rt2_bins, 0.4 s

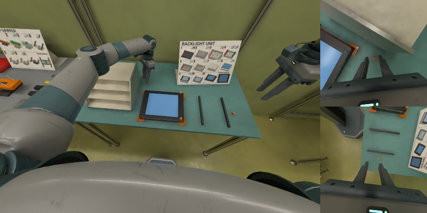R 474 -420 268, 0 0 -100, 100 0 0, 40. L 736 178 55, -13 16 -98, 77 63 0, 38. Base. Head 6 57. Camera 126 5 636, 53 5 -84, 10 -100 0

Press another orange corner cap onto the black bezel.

0 128 128 128 128 128 128 175 128 128 102 126 128 128 180 128 128 128 128 128
